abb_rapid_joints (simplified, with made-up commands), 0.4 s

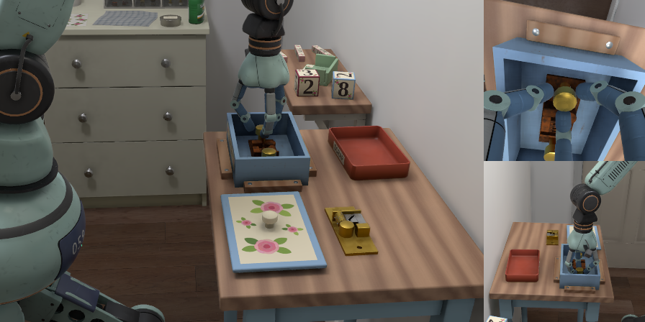R joints -24 11 116 -7 43 42, 366 166 48, 0 0 -100, 97 -23 1, 28, tips 0 -22 146, 19 12 146, -20 10 147. Torso joints 149. Base. Camera 346 -911 541, -1 88 -47, 100 3 2
MoveAbsJ [-24.1,11.4,115.7,-7.4,42.6,42.2], v10, fine, tool0;
g_MoveTo 27.9;
Set_thumb [0.0,-21.7,145.6];
Set_index [18.9,11.8,146.3];
Set_middle [-19.6,9.9,146.5];
Set_torso [149.3];
Set_base [0.0,0.0,0.0];

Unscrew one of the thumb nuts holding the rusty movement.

MoveAbsJ [-24.2,11.4,115.8,-7.5,42.4,92.6], v10, fine, tool0;
g_MoveTo 31.2;
Set_thumb [0.0,-23.2,146.6];
Set_index [20.3,12.3,146.3];
Set_middle [-21.0,11.3,146.5];
Set_base [0.0,-0.1,0.0];
